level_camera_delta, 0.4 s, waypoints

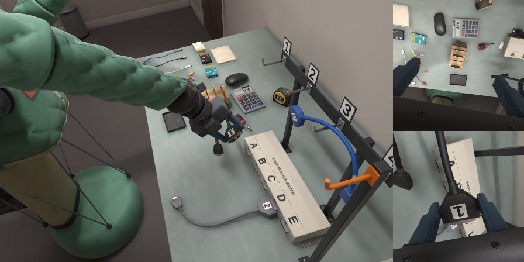R 32 586 507, 59 80 7, 78 -59 18, 54. L 99 302 870, 0 100 0, 17 0 -99, 110. Camera 775, -9 74 66, 99 12 0

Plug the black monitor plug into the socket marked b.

R506529482480455513487 L500500500500500500500
